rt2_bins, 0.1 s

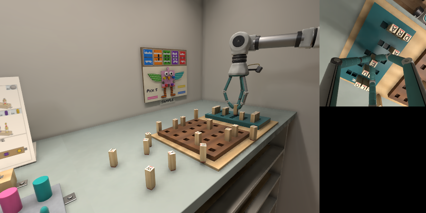R 573 -393 74, -1 2 -100, -10 100 2, 14, tips 0 -11 199, 12 6 199, -13 7 199. Base. Camera 183 303 258, 81 -53 -23, -56 -83 -5

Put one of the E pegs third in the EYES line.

0 128 128 125 128 128 128 254 128 128 128 128 128 128 128 128 128 128 128 128
